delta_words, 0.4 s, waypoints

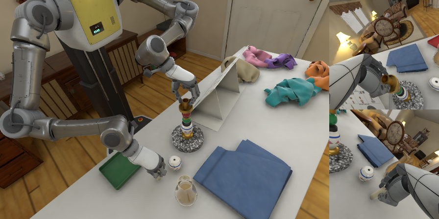R -113 628 301, 0 100 0, 90 0 -43, 14, tips 16 34 134, 26 63 135, 7 65 136, -11 44 67. L 26 457 500, 0 100 -5, -96 2 27, 21, tips 16 -32 134, 26 -71 135, 7 -68 135, -11 -47 60. Camera 1492, -9 70 71, 99 12 0

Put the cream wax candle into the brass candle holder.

R right 0 close 14t501507498i499495499m500496499r500501496 L right 2 down 1 cw 32 close 15t495487496i499509498m500504499r500500500
